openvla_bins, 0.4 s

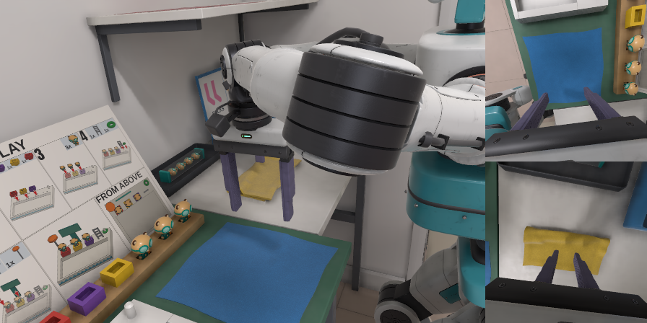R 57 -19 1015, 8 91 40, 43 -39 81, 39. L 34 82 665, 11 88 47, -89 -11 43, 90. Base. Camera 459, -8 -91 -40

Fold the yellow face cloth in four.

127 148 133 128 121 125 78 128 128 128 128 128 128 180 128 128 128
